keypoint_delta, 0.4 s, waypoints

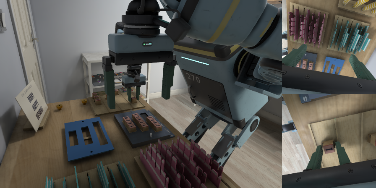R -29 373 850, 0 100 1, -90 0 -43, 34. L 2 143 332, 0 100 -1, -91 0 -42, 110. Base. Camera 398, 1 38 92, 100 -3 0

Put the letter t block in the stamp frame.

R500500500480500490520499510 B500500500
